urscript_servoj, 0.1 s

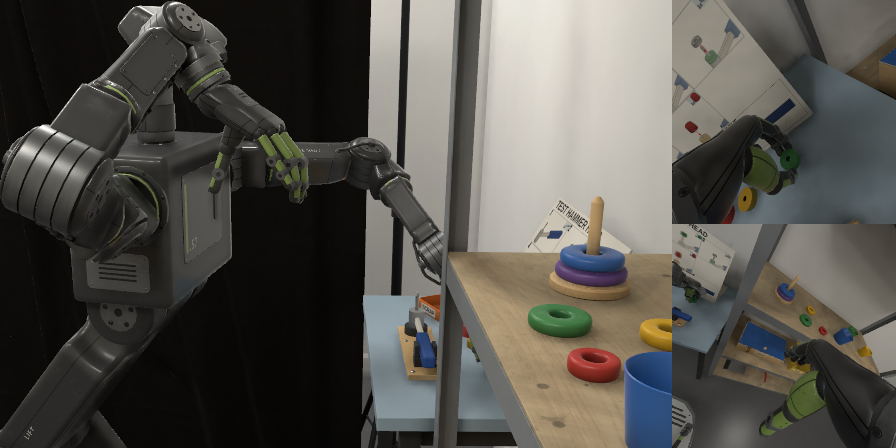R joints 133 63 -66 133 -67 109 -105, 271 -221 424, 0 0 -100, 100 -1 0, 96, tips 15 -12 123, 21 106 124, 4 106 125, -13 107 122, -28 104 102. L joints 89 38 -114 90 -133 54 -95, 586 208 33, 1 0 -100, -98 -19 0, 25, tips 15 -25 124, 24 -65 125, 6 -64 125, -10 -40 62, -21 -39 56. Torso joints 408. Base. Camera 591 -1173 636, -21 94 -25, 98 22 1
servoj([2.3221, 1.1001, -1.1523, 2.3153, -1.1729, 1.9095, -1.8378]) # right
rq_move(0) # right
set_thumb([0.015, -0.012, 0.123]) # right
set_index([0.021, 0.106, 0.124]) # right
set_middle([0.004, 0.106, 0.125]) # right
set_ring([-0.013, 0.107, 0.122]) # right
set_little([-0.028, 0.104, 0.102]) # right
servoj([1.5509, 0.6716, -1.9943, 1.5773, -2.3215, 0.9432, -1.6550]) # left
rq_move(190) # left
set_thumb([0.015, -0.025, 0.124]) # left
set_index([0.024, -0.065, 0.125]) # left
set_middle([0.006, -0.064, 0.125]) # left
set_ring([-0.010, -0.040, 0.062]) # left
set_little([-0.021, -0.039, 0.056]) # left
set_torso([0.408])
set_base([0.000, 0.000, 0.0000])

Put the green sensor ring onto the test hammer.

servoj([2.3232, 1.1004, -1.1516, 2.3161, -1.1717, 1.9098, -1.8370]) # right
servoj([1.6298, 0.7023, -1.9713, 1.6324, -2.2450, 0.9990, -1.7096]) # left
rq_move(230) # left
set_thumb([0.016, -0.038, 0.121]) # left
set_index([0.023, -0.057, 0.124]) # left
set_middle([0.006, -0.058, 0.123]) # left
set_ring([-0.010, -0.040, 0.059]) # left
set_little([-0.021, -0.039, 0.055]) # left
set_base([0.000, 0.000, 0.0001])
